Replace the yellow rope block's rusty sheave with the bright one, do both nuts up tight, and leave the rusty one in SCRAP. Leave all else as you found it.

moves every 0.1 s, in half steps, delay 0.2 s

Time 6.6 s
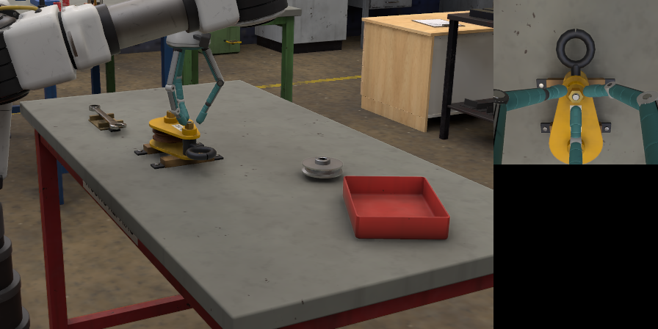C518 R473602643500600500400500506024t500480699i515509699m485509699e500528559

R498502501t500498501i499500501m500500501
Rt500510497i487492495m514492495
Rt500518493i477487490m524486490
Rt500518493i475485488m525486488
Rt500514495i479488491m521488491
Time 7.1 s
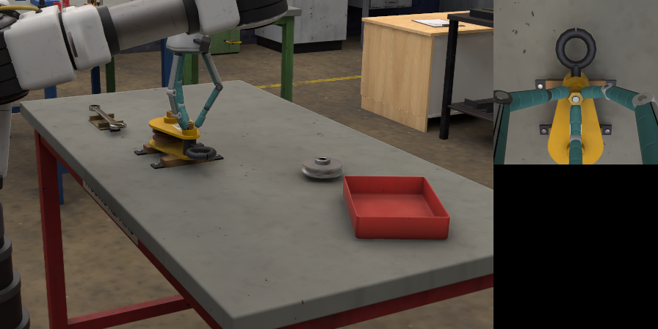C518 R473603643500600500400500506014t500486698i511507699m488507699e500529559

R498496501500476500500
R498496501500434500500i479488490
R498498501500396500500m522488490
R497498503500374500500
R497496503500368500500t500514495i480485490m524490490
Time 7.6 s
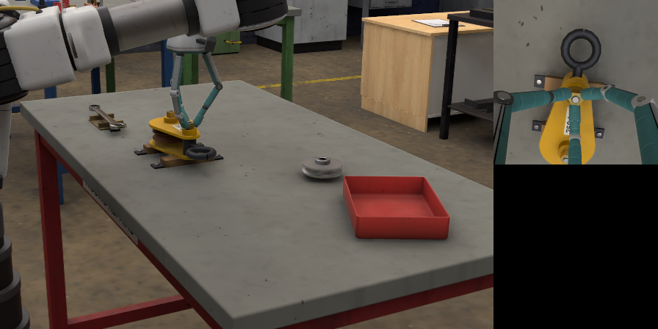C518 R473603643500600500400500492011t500488698i509507699m489505699e501530559

R497496503500366500500
R497496503500364500500i479485490m525490489
R496496501500364500500
R496496501502364499500
R497498500502366499500
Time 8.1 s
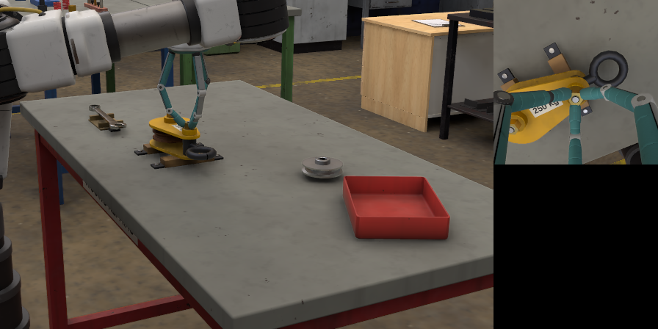C518 R473603643500600500458500409011t500488698i510506699m489506699e501534559

R497496500500366500500
R498496501500366500500e502508499
R497498503500364500500
R496496501500364500500
R496496501500364500500
